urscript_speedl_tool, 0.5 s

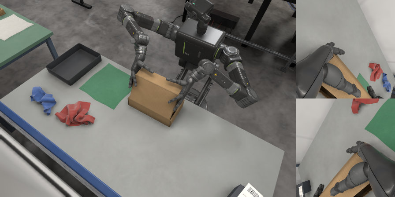R 2 810 737, 53 29 -79, -73 64 -25, 96, tips 20 -13 123, 22 109 123, 4 154 102, -18 146 95, -35 125 84. L 135 810 654, -95 30 12, -10 -64 76, 96, tips 20 13 123, 21 -110 123, 4 -154 101, -18 -146 96, -42 -121 87. Base. Camera 1883, 2 80 59, 100 -3 0

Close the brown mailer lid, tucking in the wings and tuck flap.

speedl(in_tool([-0.001, 0.000, -0.002, 0.00, 0.00, 0.00]), a=5) # right
rq_move(0) # right
set_thumb([0.000, 0.000, 0.000]) # right
set_index([0.001, 0.010, -0.006]) # right
set_middle([0.000, 0.000, 0.000]) # right
set_ring([0.000, -0.001, 0.000]) # right
set_little([-0.023, 0.000, -0.004]) # right
speedl(in_tool([-0.001, -0.001, 0.000, 0.00, 0.00, 0.00]), a=5) # left
rq_move(0) # left
set_thumb([0.000, 0.000, 0.000]) # left
set_index([0.001, 0.003, 0.002]) # left
set_middle([0.000, 0.000, 0.000]) # left
set_ring([-0.002, -0.005, -0.008]) # left
set_little([0.021, -0.017, -0.017]) # left
set_base([0.000, 0.000, 0.000])
